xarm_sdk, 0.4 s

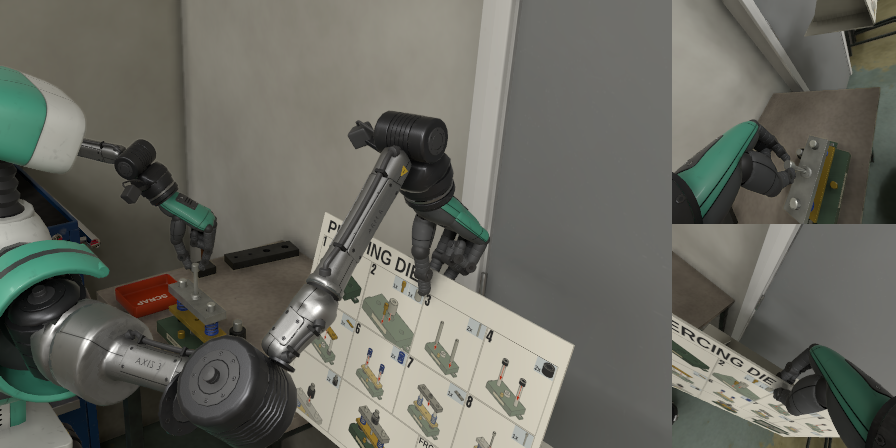R 443 -439 403, -18 -1 -98, 98 2 -18, 0, tips 16 39 124, 25 50 126, 7 51 124, -10 43 56, -22 42 51. L 420 164 174, 1 -2 -100, -77 64 -2, 3, tips 15 -33 124, 16 -58 126, 6 -45 62, -10 -42 56, -22 -42 51. Base. Camera -213 -1112 907, 55 73 -42, 81 -58 4
right.set_servo_cartesian([443.1, -439.1, 403.1, -169.5, 0.4, 91.2])
right.set_gripper_position(0)
right.move_thumb(16.2, 39.0, 124.0)
right.move_index(24.8, 50.1, 125.6)
right.move_middle(7.3, 51.5, 124.5)
right.move_ring(-10.2, 42.8, 56.1)
right.move_little(-21.9, 41.8, 50.7)
left.set_servo_cartesian([419.9, 164.0, 174.4, -179.0, -0.5, -129.7])
left.set_gripper_position(30)
left.move_thumb(15.3, -33.1, 124.0)
left.move_index(15.8, -57.8, 125.8)
left.move_middle(6.5, -45.2, 62.3)
left.move_ring(-10.1, -42.2, 56.0)
left.move_little(-22.0, -41.6, 50.5)
base.move(0.0, 0.0, 0.0)

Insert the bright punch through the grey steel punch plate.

right.set_servo_cartesian([442.8, -438.6, 404.8, -169.4, 0.4, 91.2])
right.move_thumb(24.8, 75.1, 104.0)
right.move_index(16.9, 29.1, 114.6)
right.move_middle(4.5, 37.3, 115.8)
right.move_ring(-10.6, 42.3, 55.9)
right.move_little(-21.3, 41.0, 51.4)
left.set_servo_cartesian([420.7, 163.5, 134.9, -178.9, -0.5, -129.8])
left.set_gripper_position(0)
left.move_thumb(16.2, -46.5, 120.3)
left.move_index(17.8, -44.8, 121.3)
left.move_middle(6.4, -45.2, 62.2)
left.move_ring(-10.6, -41.7, 56.7)
left.move_little(-21.4, -41.2, 50.8)
base.move(0.1, 0.1, 0.0)
